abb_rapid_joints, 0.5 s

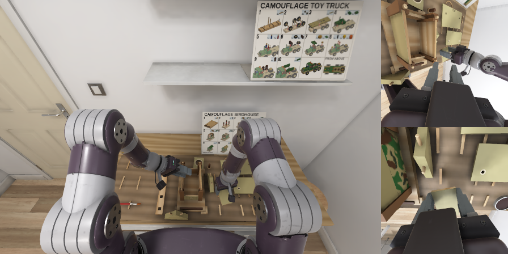R joints -5 28 37 109 4 5 -12, 361 -161 95, 2 1 -100, 23 -97 0, 54. L joints 1 14 30 120 83 48 -79, 369 28 254, 11 -74 -67, -10 -67 73, 30. Torso joints 786. Base. Camera 25 2 867, 73 1 -69, 2 -100 0
T_ROB_R: MoveAbsJ [-5.0,28.0,37.1,108.8,3.9,5.1,-12.1], vmax, fine, tool0;
T_ROB_R: g_MoveTo 53.8;
T_ROB_L: MoveAbsJ [0.7,13.9,30.1,119.6,82.8,48.3,-79.2], vmax, fine, tool0;
T_ROB_L: g_MoveTo 29.7;
Set_torso [785.8];
Set_base [0.0,0.0,0.0];

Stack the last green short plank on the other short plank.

T_ROB_R: MoveAbsJ [-5.6,13.4,43.4,103.7,43.9,21.1,-44.7], vmax, fine, tool0;
T_ROB_R: g_MoveTo 43.9;
T_ROB_L: MoveAbsJ [0.7,13.6,29.7,119.8,82.4,48.3,-78.6], vmax, fine, tool0;
Set_torso [783.2];
Set_base [-0.1,0.0,0.0];
